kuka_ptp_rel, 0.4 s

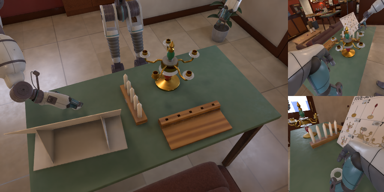R joints 65 69 -93 79 150 -52 -61, 516 -419 47, -40 46 -79, 75 67 1, 38, tips 22 18 144, 22 98 146, 9 54 93. L joints 89 103 -98 119 122 -47 -37, 387 447 262, -22 -26 -94, -78 63 0, 40, tips 22 -16 146, 22 -99 147, 8 -54 93. Torso joints 550. Base. Camera 1267 -291 941, -58 20 -79, 32 95 0

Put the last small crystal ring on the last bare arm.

R: PTP_REL {A1 -6.25, A2 -2.39, A3 6.06, A4 -3.18, A5 -1.82, A6 -0.52, A7 -0.89}
R: GRIP(24.8)
R: SET_thumb({thumb_x 0.4, thumb_y 8.8, thumb_z -1.1})
R: SET_index({index_x 1.6, index_y -10.7, index_z -3.6})
R: SET_middle({middle_x -0.3, middle_y -0.2, middle_z -4.5})
L: PTP_REL {A1 0.03, A2 0.08, A3 0.03, A4 0.06, A5 0.01, A6 -0.01, A7 -0.02}
L: GRIP(40.3)
